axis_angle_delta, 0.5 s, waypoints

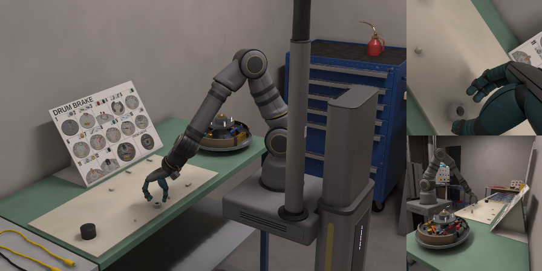R 351 293 901, -1 0 -100, 96 29 0, 36, tips 12 15 105, 20 64 105, 5 64 105. Base. Camera -596 1320 1689, 55 -74 -38, -81 -58 -3

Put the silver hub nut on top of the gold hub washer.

position: -0.1 0.0 -2.0; rotation: 0.73 -0.55 0.41 0.1; gripper: 3.6; thumb: 0.0 0.0 0.0; index: 0.0 0.0 0.0; middle: 0.0 0.0 0.0
base: 0.0 0.0 0.0
